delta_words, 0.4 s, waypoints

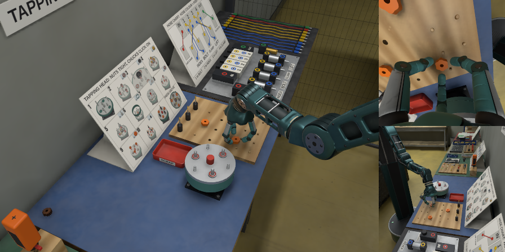R 161 817 829, 0 100 0, 19 0 -98, 41, tips 0 -29 153, 25 14 152, -25 14 153. Base. Camera 846, 0 68 73, 100 1 0

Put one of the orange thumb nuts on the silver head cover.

R down 12 tipaway 0 close 1t500500500i500500500m500500500 B500500500
